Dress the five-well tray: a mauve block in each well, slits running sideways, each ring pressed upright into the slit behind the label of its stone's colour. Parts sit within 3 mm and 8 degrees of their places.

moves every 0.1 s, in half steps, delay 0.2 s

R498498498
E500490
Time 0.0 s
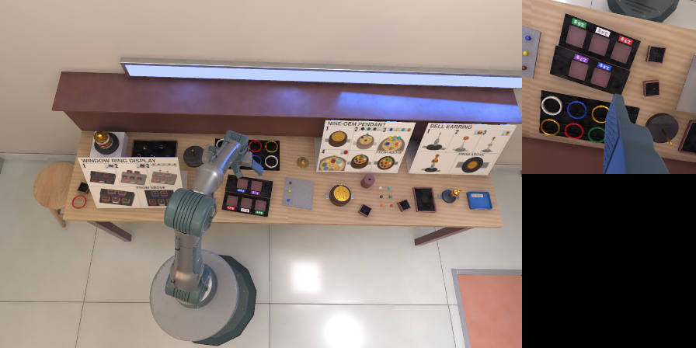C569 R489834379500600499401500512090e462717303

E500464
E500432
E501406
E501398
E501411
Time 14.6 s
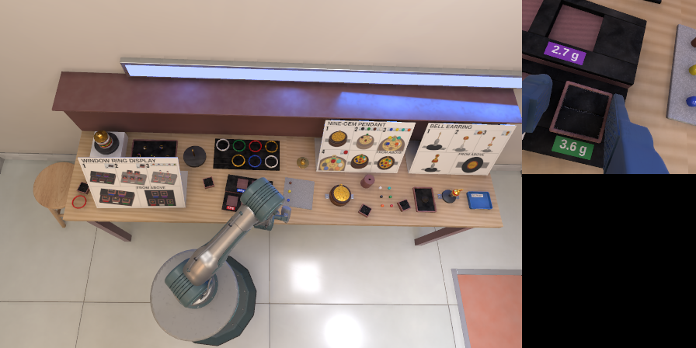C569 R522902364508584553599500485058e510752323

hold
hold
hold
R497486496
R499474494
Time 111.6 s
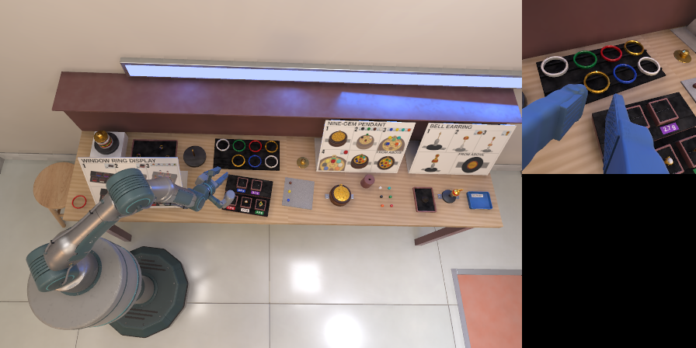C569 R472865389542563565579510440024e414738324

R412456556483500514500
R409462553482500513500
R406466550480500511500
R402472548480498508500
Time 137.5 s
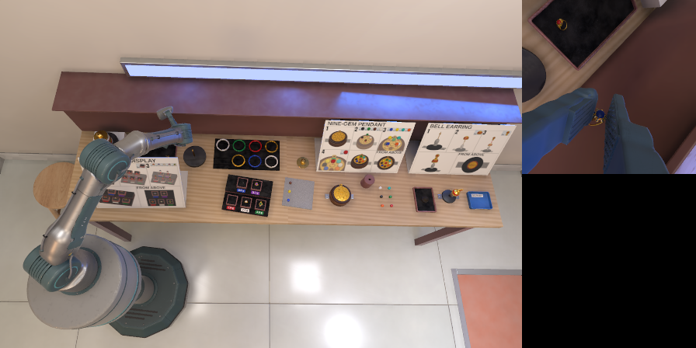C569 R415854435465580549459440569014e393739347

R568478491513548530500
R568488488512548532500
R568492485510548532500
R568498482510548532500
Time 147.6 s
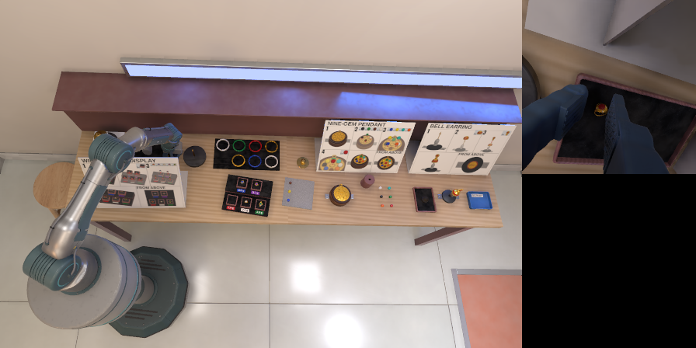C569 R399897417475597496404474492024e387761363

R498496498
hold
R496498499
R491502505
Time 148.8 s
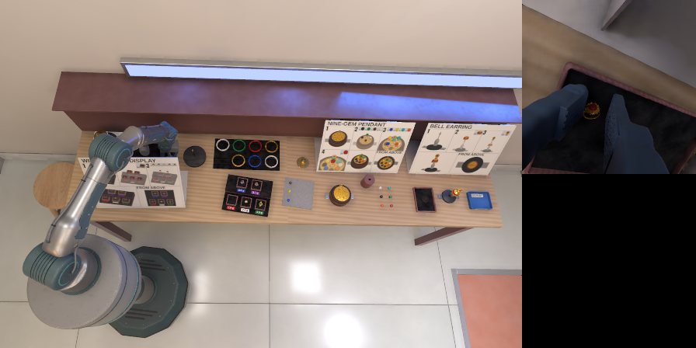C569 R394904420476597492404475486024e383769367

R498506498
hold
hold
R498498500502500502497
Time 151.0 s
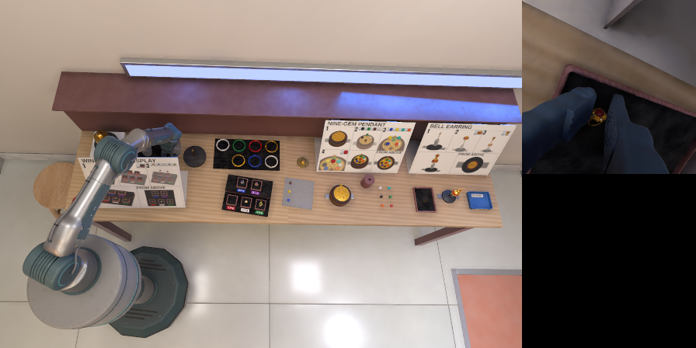C569 R394906420470595492406469486015e385774368

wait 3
R498496498500500500495
R498494498
R498494498500500500495
R498494500500500500504
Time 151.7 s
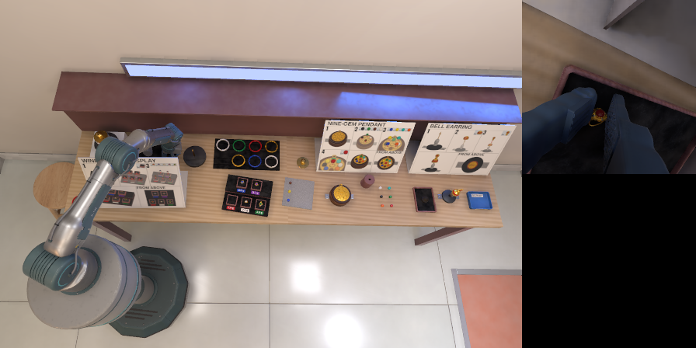C569 R394906420468594491407467486015e386775367

R498496500
hold
hold
hold
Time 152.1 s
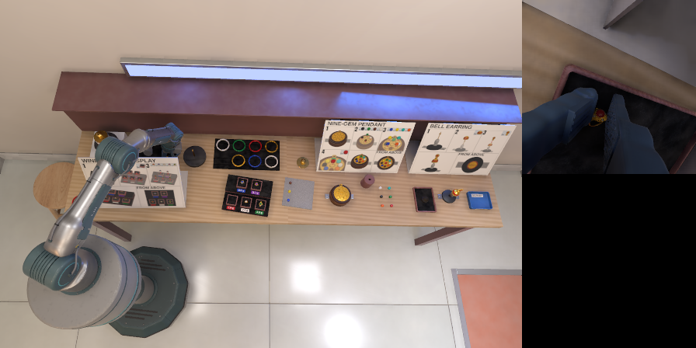C569 R394906420468594491407467486014e386774367

hold
R498480498
R500462498502502500500
R511444506504514503500
R523438511505528509500
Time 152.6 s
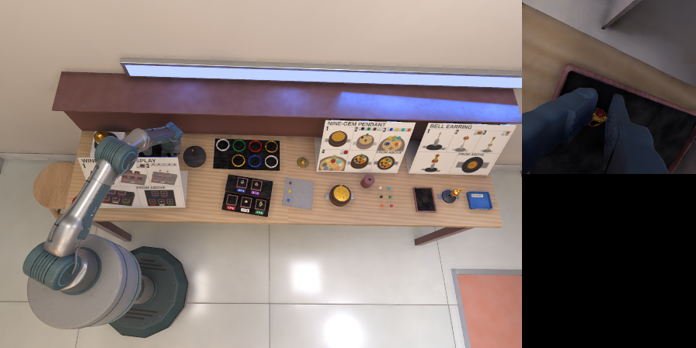C569 R395904420468594492407467486014e386773367

R538440520506540517500
R547450524509548520500
R553454528511552522500
R552452530511552523500
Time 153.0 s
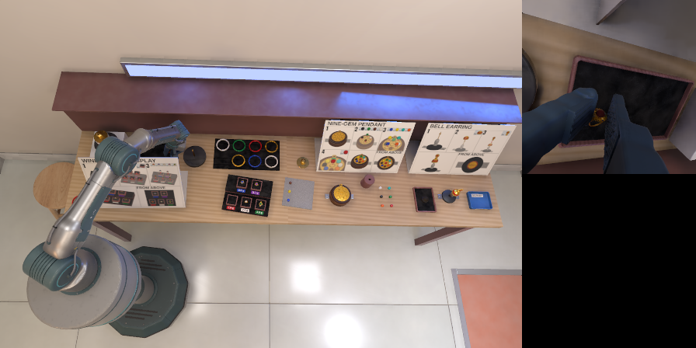C569 R401892424460592503409460506014e390766363

R553452527512552526500
R556456521511552526500
R556458512510550528500
R555462503510548529500
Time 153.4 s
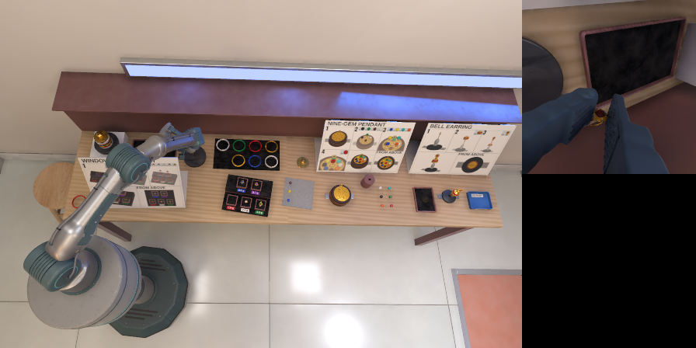C569 R413883430450582528426443536014e400765356

R553470492506548530500
R552474485506548532500
R552478476504548533500
R554482467503548534500
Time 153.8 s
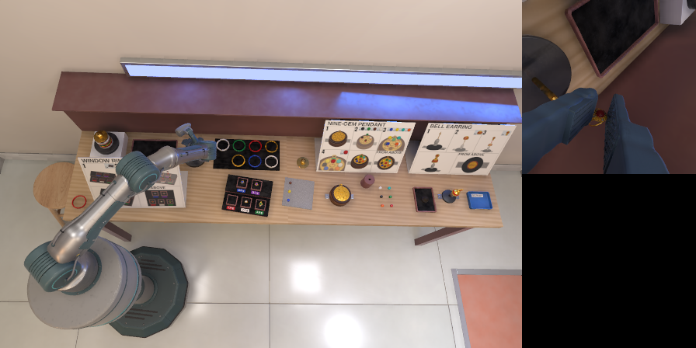C569 R425876430448569550457428554014e409765349

R552488460503546534500
R550492457503546534500
R550494455502546534500
R551496451502546535500
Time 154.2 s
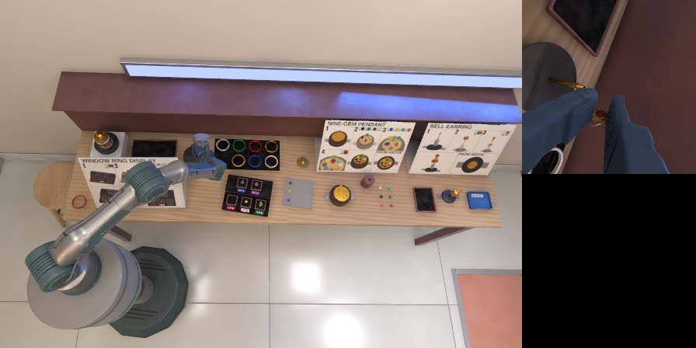C569 R437873423453555569497421561014e417764340

R551500448502546534500
R550504447503546533500
R549508448504546535500
R547512444504546534500
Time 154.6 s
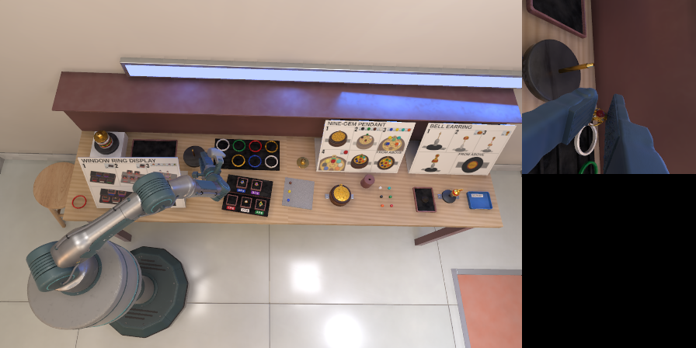C569 R448873413468543584538424553014e424765331

R546514442505546534500
R546516440506546534500
R545518440504546532500
R543520441505548532500
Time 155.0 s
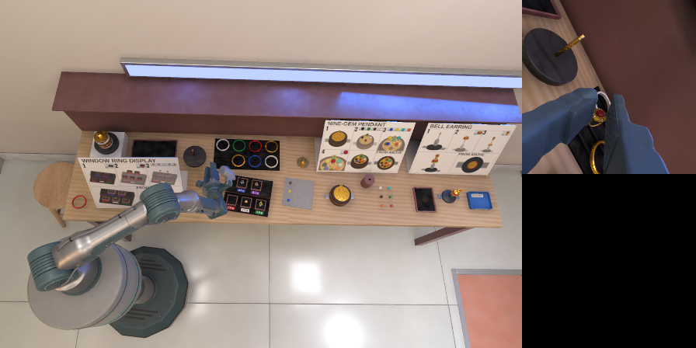C569 R459876401488534593571437532014e429767323

R541520442507548532500
R539520442507548530500
R535520443507548530500
R533522442507550529500
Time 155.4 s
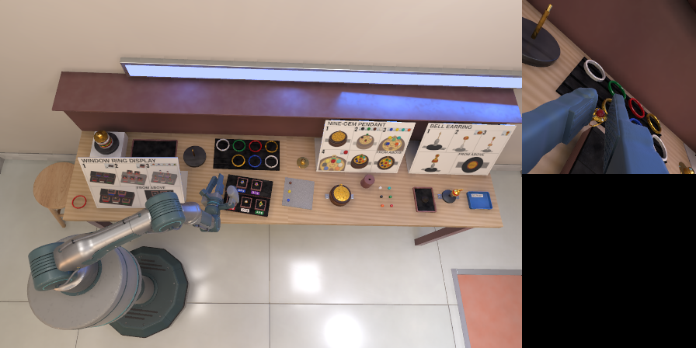C569 R468881389514530594590457501014e433770317

R533522442509550527500
R533524440508550527500
R533524439509552524500
R533524439510552521500
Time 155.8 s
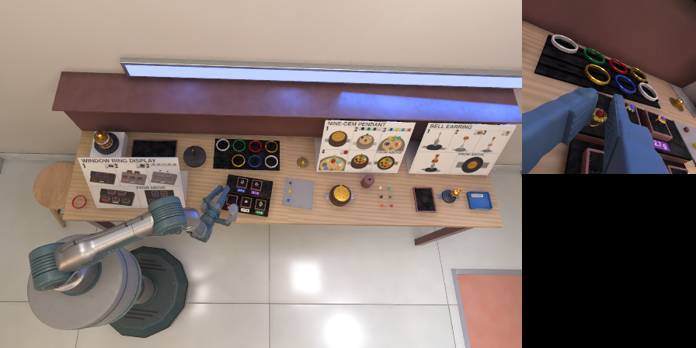C569 R476886376540530586591478465014e434772315

R526522445508546515500
R521516455506536511500
R512506476503520505500
R503500493
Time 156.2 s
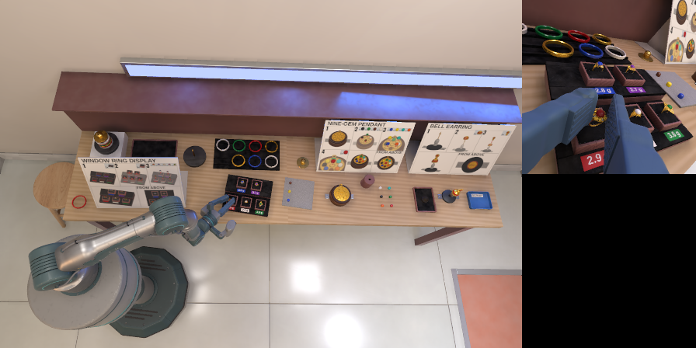C569 R483892364563533570576494435014e435775316

hold
R497496500500500500500
R497498500
R499500508
R500504520
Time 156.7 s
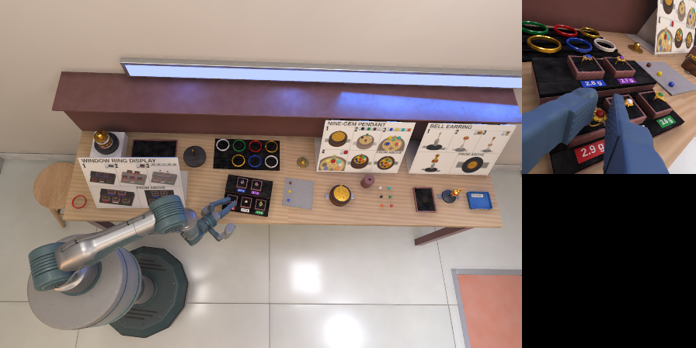C569 R484892362567533567572495430014e434776317

R499504526500502500500
R498504524
R499504511
R498504501
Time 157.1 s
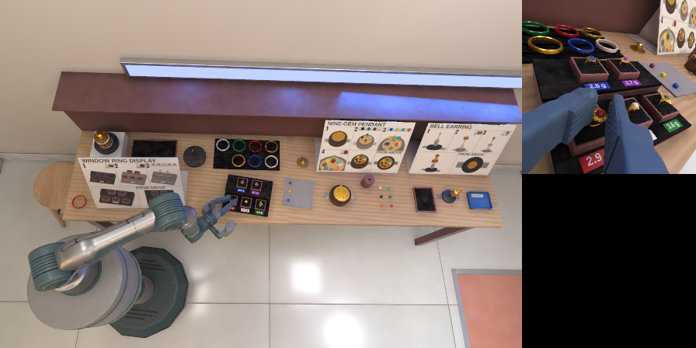C569 R484894366567533566571496430014e433777320

R499504498
R497502500
R497500500
hold
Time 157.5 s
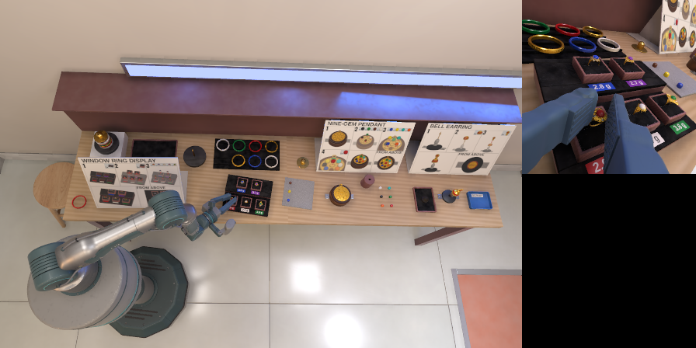C569 R484895367567533566571496430014e433779321

hold
R499500498
hold
hold
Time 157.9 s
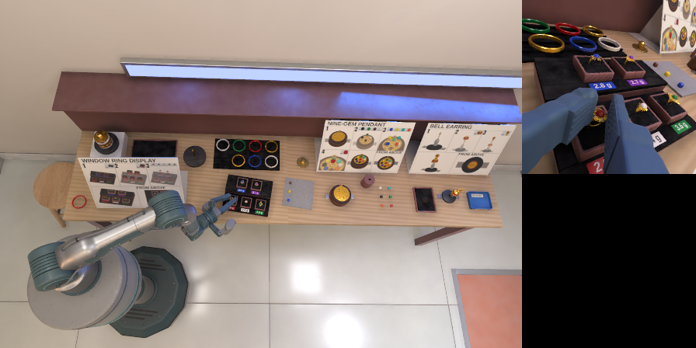C569 R484896368567533566571496430014e433779321

hold
R496500498
R496502498
R496504498
R496504498
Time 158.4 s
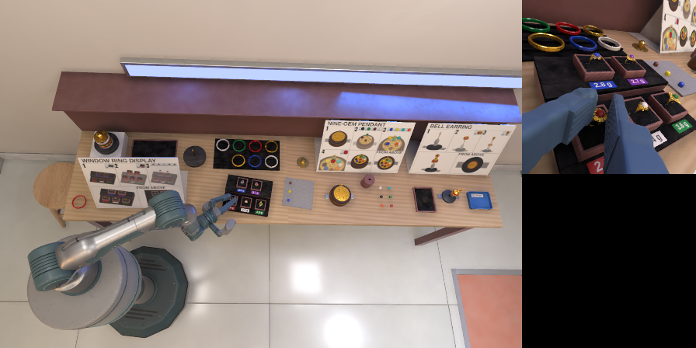C569 R484896368567533566571496430014e433779321

hold
hold
hold
hold
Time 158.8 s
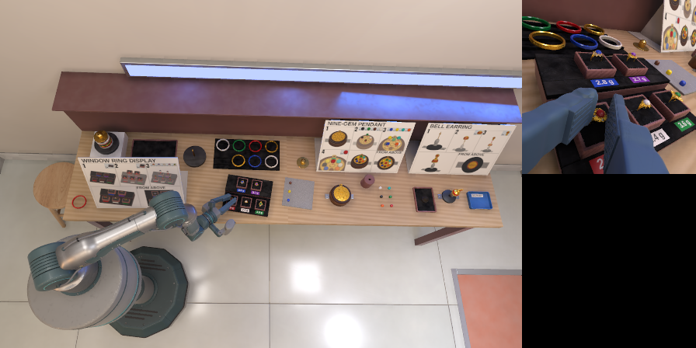C569 R484897368567533566571496430014e433781321

R499498498
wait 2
R499498498500500500510
hold
R500496497
R502494496
R502494496
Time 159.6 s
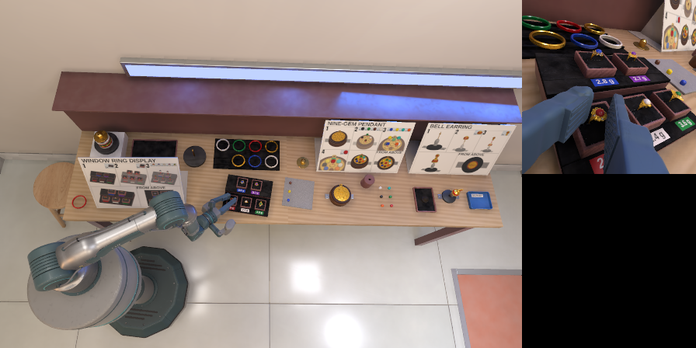C569 R484897368567533566571496430023e433781321

hold
hold
hold
R499486498
R498474497
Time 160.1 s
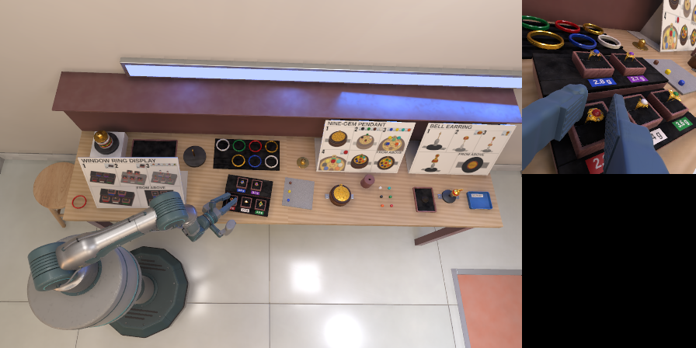C569 R485897367567534566571496430024e433780321

R498462497
R503458498500500500503
R526462495499500506500
R551476491499498511500
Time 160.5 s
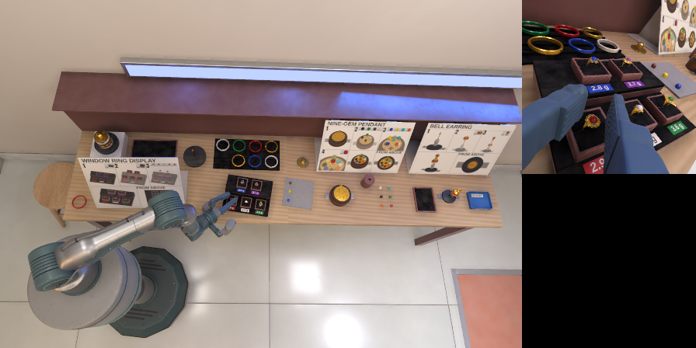C569 R484893367567533566571496430024e433776320

R577492486496498517500
R592504482492498521500
R599508482487500518500
R596508481483500514500
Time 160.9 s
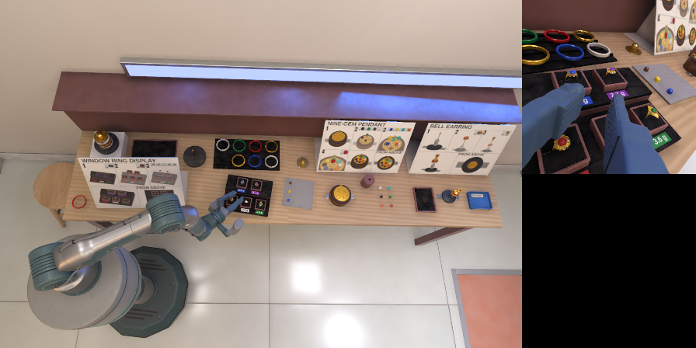C569 R495888366564539566572500431027e434770315

R582506484483502512500
R563504484485504507500
R534500491490502504500
hold
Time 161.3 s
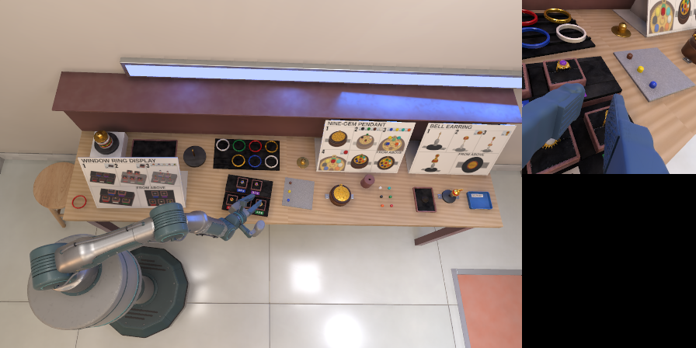C569 R515891362558553562572501431027e436771309

hold
hold
hold
hold
